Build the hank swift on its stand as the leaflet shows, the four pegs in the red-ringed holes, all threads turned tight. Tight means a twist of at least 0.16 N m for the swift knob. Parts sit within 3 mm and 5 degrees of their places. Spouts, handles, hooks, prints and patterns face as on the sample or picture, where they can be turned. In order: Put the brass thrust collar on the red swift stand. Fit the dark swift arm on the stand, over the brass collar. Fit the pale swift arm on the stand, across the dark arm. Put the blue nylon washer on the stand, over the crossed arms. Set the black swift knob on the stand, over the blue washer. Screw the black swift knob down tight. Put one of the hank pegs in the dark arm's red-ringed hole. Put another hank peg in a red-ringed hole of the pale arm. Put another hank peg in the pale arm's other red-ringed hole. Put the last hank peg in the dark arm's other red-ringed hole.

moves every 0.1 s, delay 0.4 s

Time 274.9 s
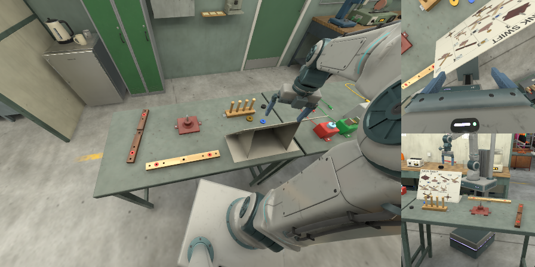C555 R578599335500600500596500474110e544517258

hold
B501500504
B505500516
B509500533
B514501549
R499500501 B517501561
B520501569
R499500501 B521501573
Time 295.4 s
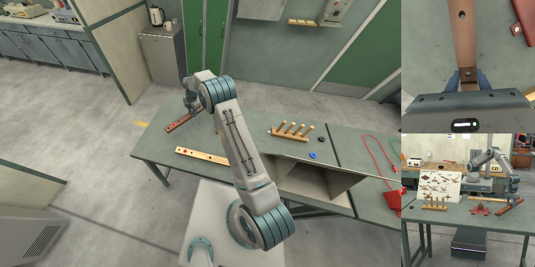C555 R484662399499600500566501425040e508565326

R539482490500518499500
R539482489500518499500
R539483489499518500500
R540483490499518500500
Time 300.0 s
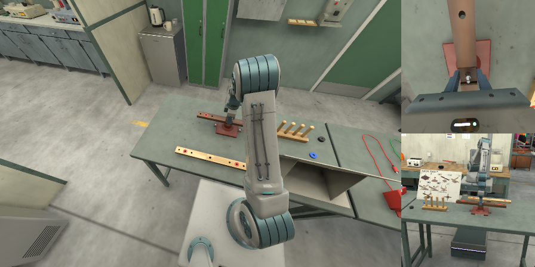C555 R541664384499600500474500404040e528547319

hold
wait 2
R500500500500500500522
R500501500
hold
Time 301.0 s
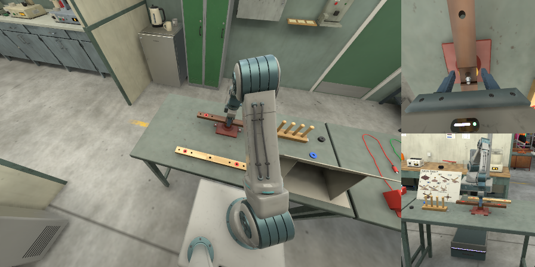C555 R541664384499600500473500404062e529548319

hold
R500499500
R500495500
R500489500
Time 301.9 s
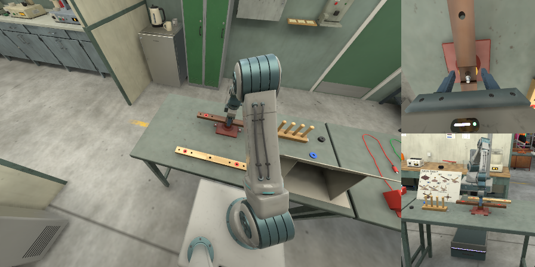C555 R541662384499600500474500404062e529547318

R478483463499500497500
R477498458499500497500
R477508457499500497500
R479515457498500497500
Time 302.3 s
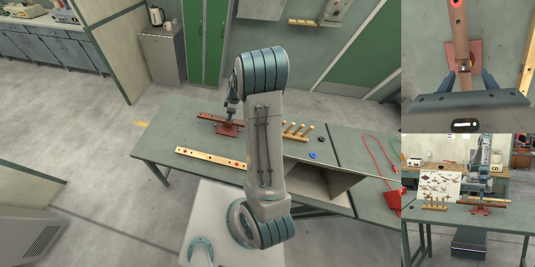C555 R539648380502600500474500404062e526539309

R482518457498500497500
R484521457499500497500
R486522457499500497500
R488522456499500497500
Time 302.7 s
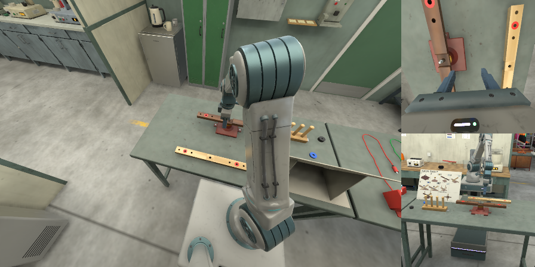C555 R529645364506600499473501404062e521531297

R490522457499500497500
R492521461499500498500
R494520467499500498500
R497517475499500498500
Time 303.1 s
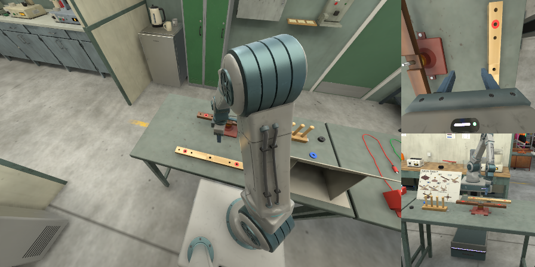C555 R522654346511599497473500404062e517529290

R498514483
R499510490
R500507495
hold
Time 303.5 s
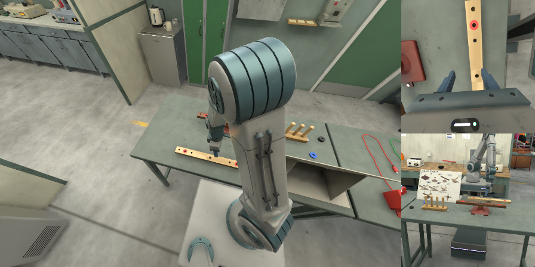C555 R519663329515599496473500404062e512529287

R500501500
hold
R500500500500500499500
hold
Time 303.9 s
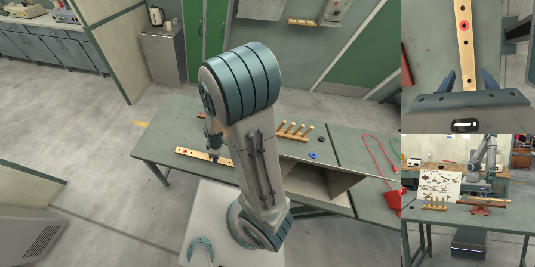C555 R518668324516599496473500404062e509531288

hold
R500506500
R500512500
R500517501
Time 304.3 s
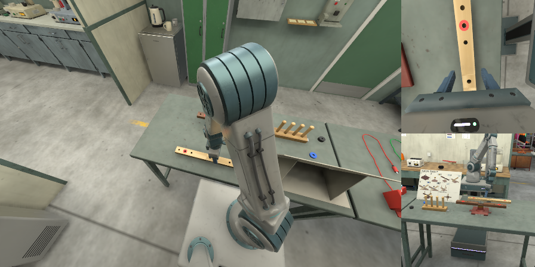C555 R518668324517599496473500404062e508531289

R500519501
R500518500
R500514500
R500509500
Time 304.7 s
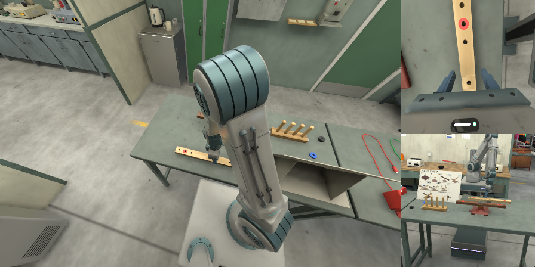C555 R518671324517599496473500404062e507533291

R501506500
R500503500
hold
hold
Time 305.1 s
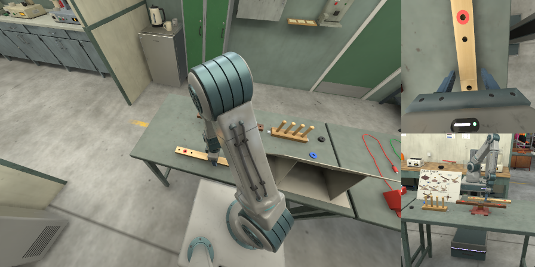C555 R518678324517598496473500404062e504537297

hold
R500500499499500500460
R500500500499500500460
R500500500500500500460
R500500500500500500490
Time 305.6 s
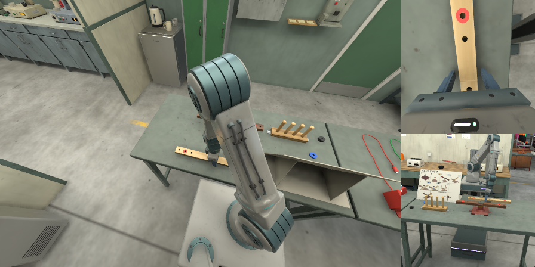C555 R518679325517599496473500404062e504539298

R500500500500500500490
R500500500500500500490
hold
hold
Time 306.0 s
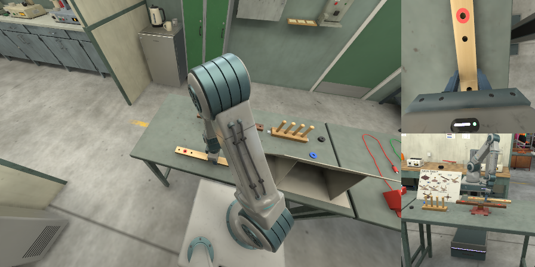C555 R518679324517598495473500404039e504539298

R501498500
R501494500
R500490501500498500500
R500486501500495501500
R501482505500492501500
R502477510501489500500
R502474517501485500500
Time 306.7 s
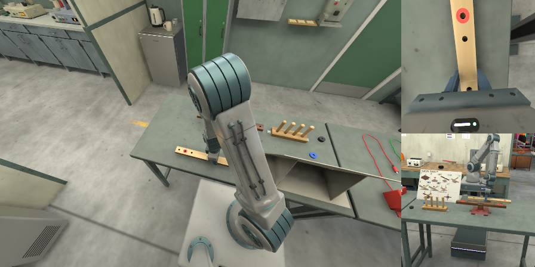C555 R518678324517598495473500404039e504538298

R502473523500482500500
R504475529500482500500
R505478531500482500500
R506480532500481500500
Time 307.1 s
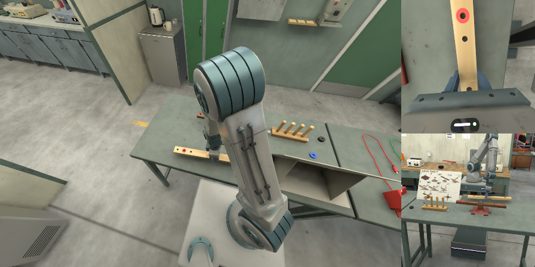C555 R518671327517599497484500401039e507533292

R508481533500481500500
R509483534500482500500
R509484534500482501500
R510485534500482501500
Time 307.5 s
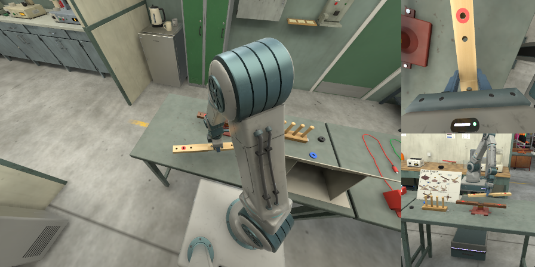C555 R520661338517599502511500401039e513529289

R512485534501482500500
R513486533501481500500
R513486533500481500500
R514487533500482500500
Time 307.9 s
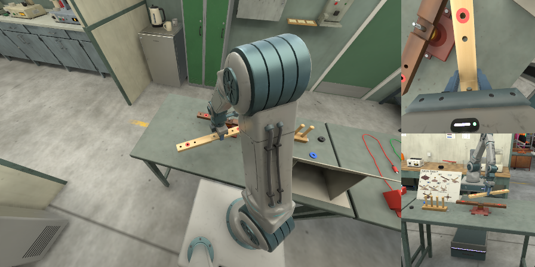C555 R523654352516599506538500407039e519529292

R515488533500482500500
R516489532500482501500
R518491532501481501500
R519494532501481500500
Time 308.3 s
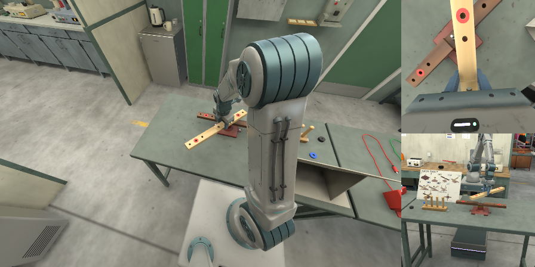C555 R529648366514599510562500421039e525530296

R519499531500482500500
R517505528500483500500
R515512522500485500500
R510515514501488500500
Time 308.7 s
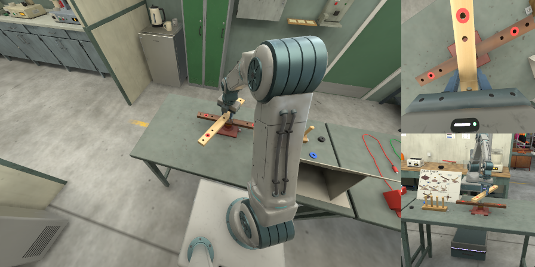C555 R535643380509599514581501441039e532532302

R504514507501491500500
R501511502500494500500
R500507500499496500500
R501504500
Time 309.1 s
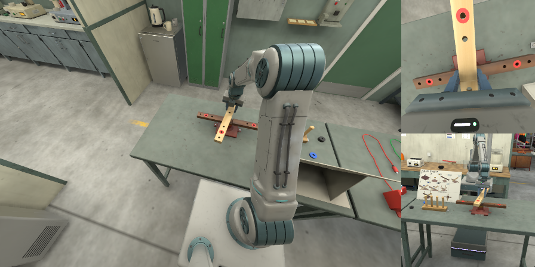C555 R543645391506599516593500463039e539538310

hold
R500499499
hold
hold
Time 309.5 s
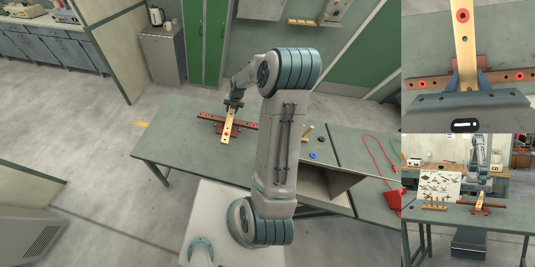C555 R544651393504599517596500473039e541540313

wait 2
R500500500
R500502500500499500500
R500504499
R500505499
R500504500
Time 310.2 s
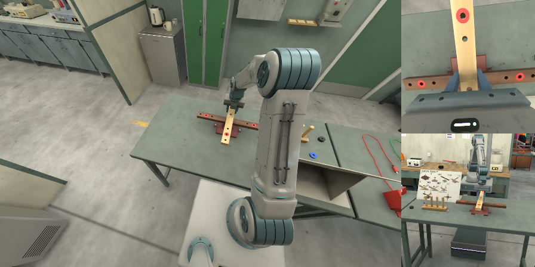C555 R544651393504599516596500473039e542541313

R500505500
R500505500
R500505499
R500504499
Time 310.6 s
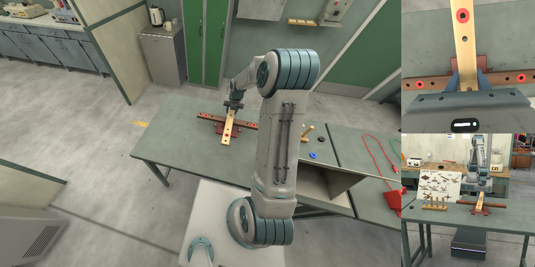C555 R544653393504599517597500474039e542541314

R500504499
R500505500
R500505500
R500504500
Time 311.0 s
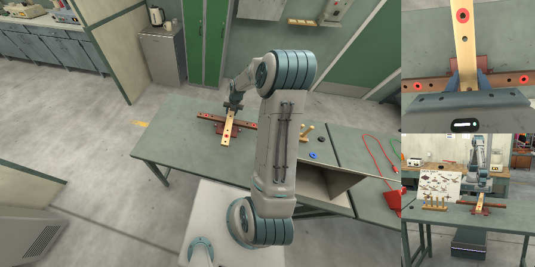C555 R544655393504599517597500474039e542542315

R500504499
R500505499
R500505500
R500505500
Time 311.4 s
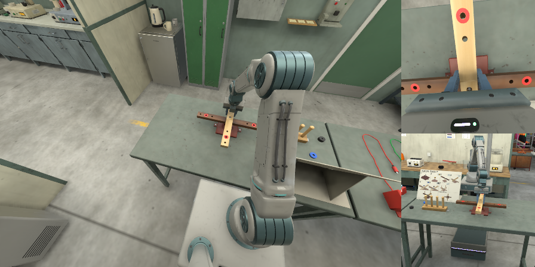C555 R544657393504599517597500474039e542543316

R500504500
R500504500
R500504500
R500505500
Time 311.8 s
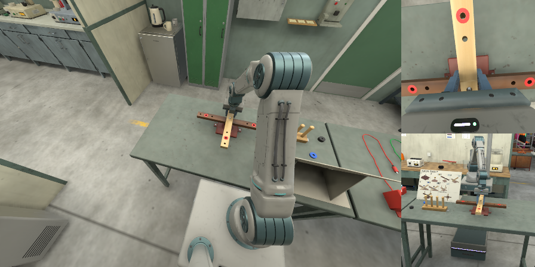C555 R544660393504599517597500474039e541544317

R500505499
R500505499
R500504499
R500503500
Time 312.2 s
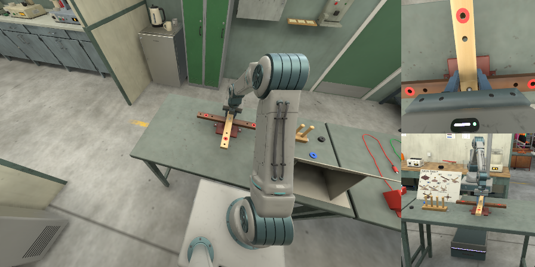C555 R544662393504599517597500474039e541545318

hold
hold
R500500500
hold
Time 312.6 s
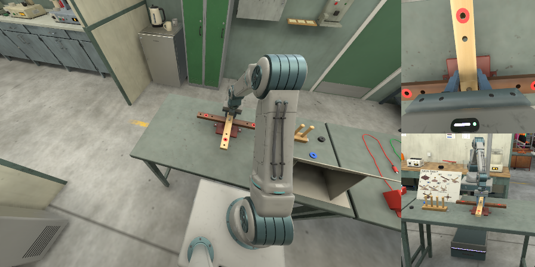C555 R544664393504598517597500474039e541546319

hold
hold
R500499500
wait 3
R500500500500500500521
R500501500
R500502500
hold
hold
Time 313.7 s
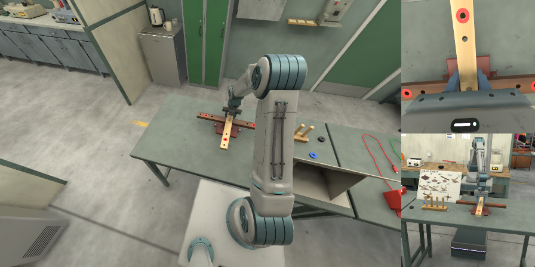C555 R544664393504599517597500474039e541546319

hold
hold
R500499500
R500497500
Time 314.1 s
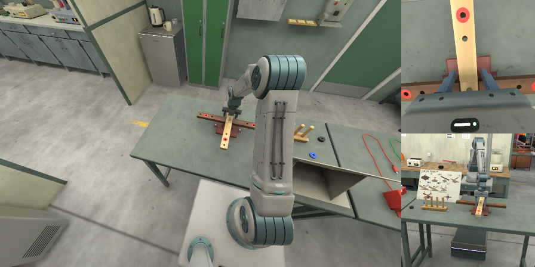C555 R544664393504599517597500474060e541546319

R500493499
R501487499
R504476498499501500500
R509467495
R521465489499502501500
R534471482498502501500
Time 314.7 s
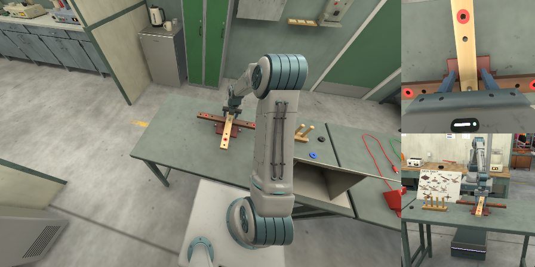C555 R544662393504599517597500474060e541546318

R544482478498502501500
R547493476498502500500
R547502476498502500500
R547507476498502501500
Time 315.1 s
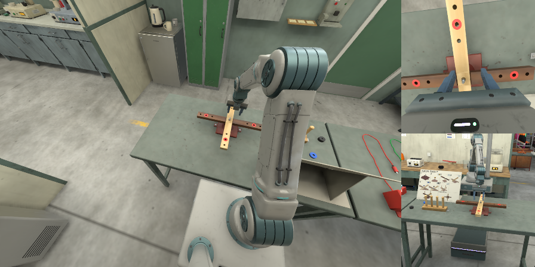C555 R550649390504599515596501472060e544540312

R548509476498502501500
R548510476498502500500
R546511476498502500500
R546510476498502500500
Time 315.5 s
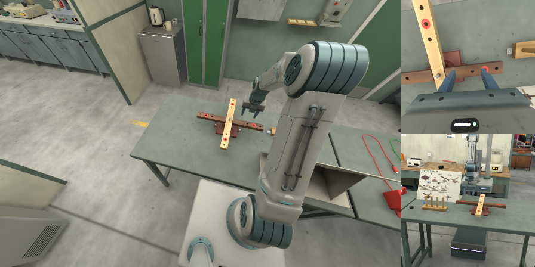C555 R569647380504599512595500469060e552535305

R547510476498502501500
R547511476498502501500
R547511476498502500500
R547510476498502500500
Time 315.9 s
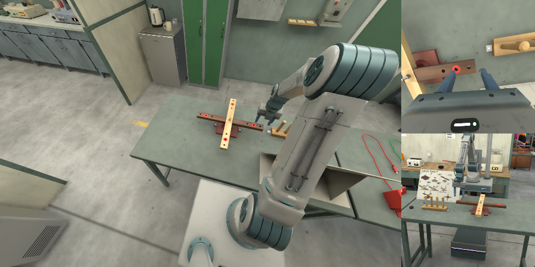C555 R589651370503599510594500466060e562535303

R547510476
R547511476499502501500
R547511476498502501500
R547510476498502500500
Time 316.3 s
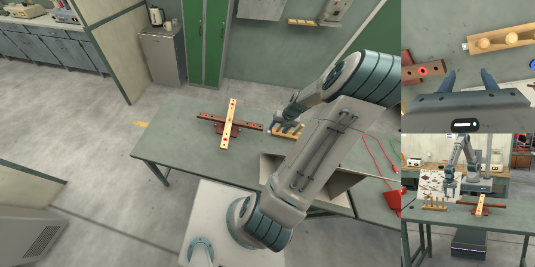C555 R609656360502600507593500464060e572538301

R547510476498502500500
R547511476498502500500
R546512476498502500500
R545513477499502501500
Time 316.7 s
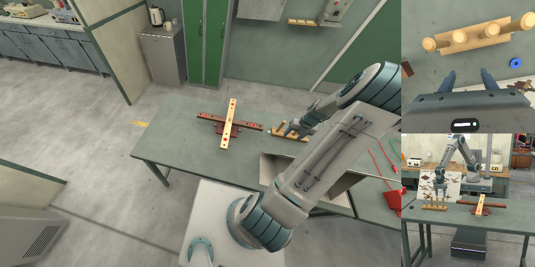C555 R628660350501600504592501461060e584542298

R540512480499502501500
R533511483
R523510488499501500500
R516509491
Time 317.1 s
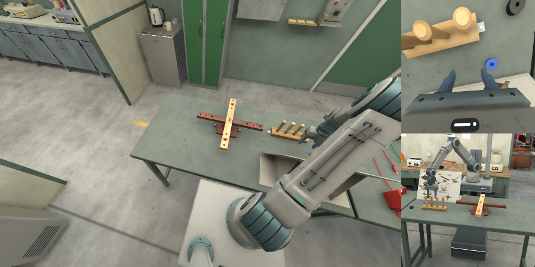C555 R648665339501600502591500459060e595548296

R510507495
R505505498
hold
R500501500
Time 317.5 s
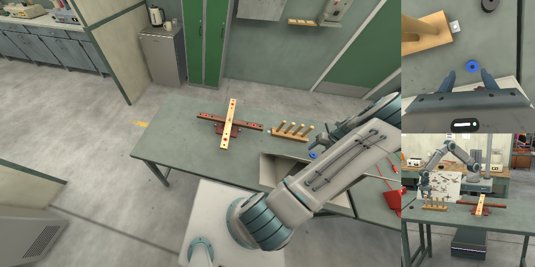C555 R661670333499600500590501457060e604555294

hold
hold
R499506500
R500511500
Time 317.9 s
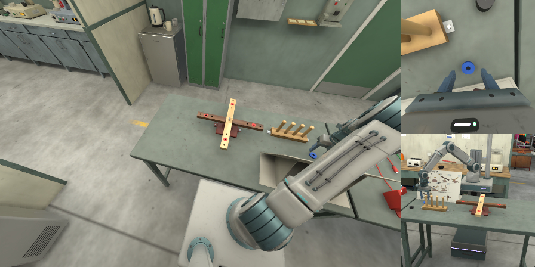C555 R663671332499600500590501457060e606558294

R500516500499500500500
R500517500
R499515499
R500509499
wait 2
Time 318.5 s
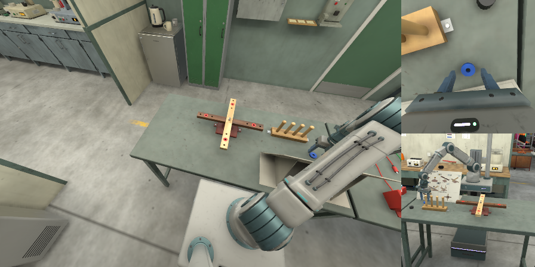C555 R663675332499600500590500457060e607560295

hold
R500500500500500500460
R500500500500500500460
R500500500500500500460
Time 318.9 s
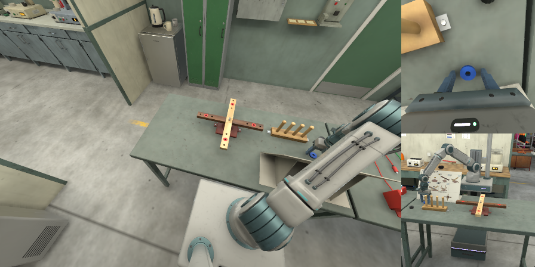C555 R663680332500600500590500457060e608563296

R500500500500500500490
R500500500500500500490
R500500500500500500490
hold
